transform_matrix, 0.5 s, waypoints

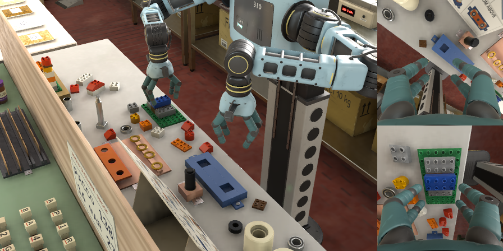R 370 -135 70, 0 7 -100, -100 2 1, 67, tips 18 -41 131, 19 42 131, -19 40 131, -19 -40 131. L 387 323 194, 0 0 -100, 64 -76 0, 44, tips 19 30 131, 19 -30 131, -19 -30 131, -19 30 131. Base. Camera 954 1110 899, -39 -72 -57, -87 49 -2
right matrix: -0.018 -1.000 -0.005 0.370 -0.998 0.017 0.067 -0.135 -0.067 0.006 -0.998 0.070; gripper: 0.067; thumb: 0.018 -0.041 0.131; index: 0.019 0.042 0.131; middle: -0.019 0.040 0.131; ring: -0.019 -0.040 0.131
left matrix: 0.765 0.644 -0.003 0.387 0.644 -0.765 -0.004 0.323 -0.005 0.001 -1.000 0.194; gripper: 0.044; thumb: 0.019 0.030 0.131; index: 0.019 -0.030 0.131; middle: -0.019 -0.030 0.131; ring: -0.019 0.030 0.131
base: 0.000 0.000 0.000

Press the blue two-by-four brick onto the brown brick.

right matrix: -0.014 -1.000 0.005 0.369 -0.978 0.015 0.208 -0.137 -0.208 -0.002 -0.978 0.076; gripper: 0.022; thumb: 0.018 -0.017 0.131; index: 0.019 0.019 0.131; middle: -0.019 0.017 0.131; ring: -0.019 -0.017 0.131
left matrix: 0.765 0.644 -0.003 0.387 0.644 -0.765 -0.003 0.322 -0.004 0.000 -1.000 0.194
